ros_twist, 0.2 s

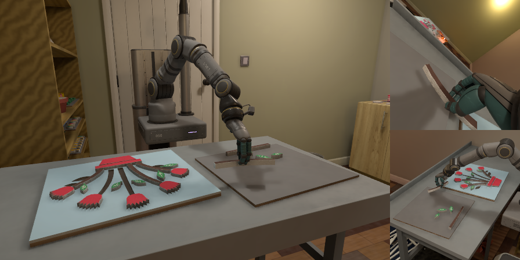R 633 110 75, 1 0 -100, 99 -17 0, 10, tips 13 28 105, 18 51 105, 4 51 105. Base. Camera 1211 -233 329, -92 32 -24, 33 94 -2

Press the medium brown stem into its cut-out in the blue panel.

twist: {linear: {x: -0.064, y: -0.174, z: 0.001}, angular: {x: 0.01, y: -0.01, z: -0.70}}
gripper: {position: 0.000}
thumb: {thumb_x: 0.000, thumb_y: 0.000, thumb_z: 0.000}
index: {index_x: 0.000, index_y: 0.000, index_z: 0.000}
middle: {middle_x: 0.000, middle_y: 0.000, middle_z: 0.000}
cmd_vel: {linear: {x: 0.000, y: 0.000}, angular: {z: 0.00}}
